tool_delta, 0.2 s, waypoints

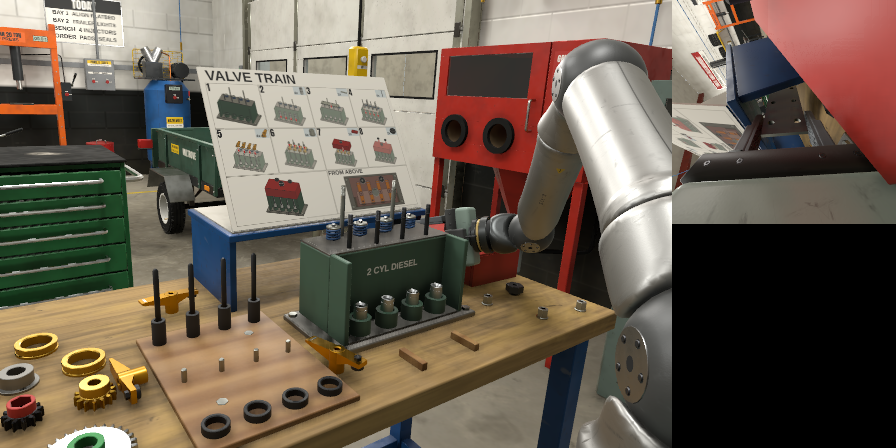R 175 290 976, -84 25 49, 12 95 -28, 58. Base. Camera 366, 1 26 97, 100 -4 0

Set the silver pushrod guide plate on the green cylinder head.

R493499504500494496490 B500500500
